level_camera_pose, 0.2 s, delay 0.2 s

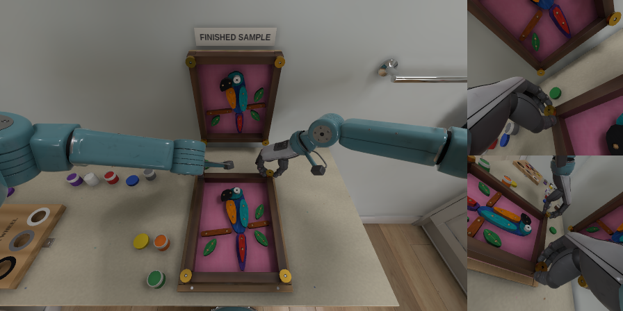R 115 490 360, 1 100 0, -94 1 33, 17, tips 15 30 124, 24 63 125, 6 63 125. L -107 490 359, -1 100 0, 27 0 -96, 17, tips 16 -31 124, 24 -64 125, 6 -61 125. Base. Head 0 49. Camera 553, 0 75 66, 100 0 0
R529623340501600500406501533017t500500500i500500500m500500500 L473622340499600500527500404017t500500500i500500500m500500500 B500500500 E500500

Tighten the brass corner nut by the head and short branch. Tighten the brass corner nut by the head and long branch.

R529623340500600500438500578003t501516495i499493498m500491497 L474622340500600500471500404002t500487497i499507498m500506498
